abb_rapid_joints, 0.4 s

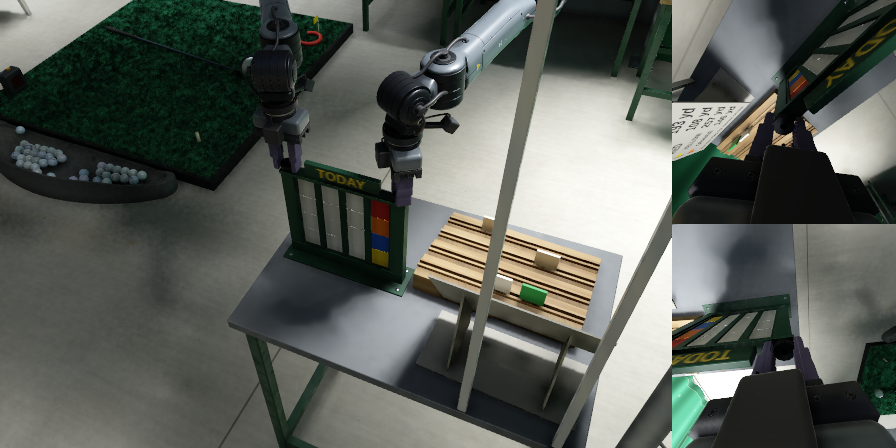R joints -13 8 -34 103 14 -88 16, 295 -91 260, 0 0 -100, 6 -100 0, 28. L joints -19 7 -16 107 -15 -87 -24, 294 151 263, 0 0 -100, -84 -55 0, 29. Torso joints 786. Base. Camera 1054 428 1022, -61 -34 -72, -43 90 -6
T_ROB_R: MoveAbsJ [-13.1,8.4,-33.6,103.4,14.5,-87.7,16.4], vmax, fine, tool0;
T_ROB_R: g_MoveTo 28.2;
T_ROB_L: MoveAbsJ [-18.8,6.5,-16.3,107.2,-14.7,-87.4,-24.5], vmax, fine, tool0;
T_ROB_L: g_MoveTo 28.9;
Set_torso [785.6];
Set_base [0.0,0.0,0.0];

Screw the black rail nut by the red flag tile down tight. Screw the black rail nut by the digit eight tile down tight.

T_ROB_R: MoveAbsJ [-11.3,7.7,-38.7,101.8,37.9,-87.8,47.1], vmax, fine, tool0;
T_ROB_R: g_MoveTo 0.0;
T_ROB_L: MoveAbsJ [-17.0,5.9,-12.3,105.6,-38.1,-87.1,-54.5], vmax, fine, tool0;
T_ROB_L: g_MoveTo 0.0;
Set_base [-0.2,0.0,0.0];
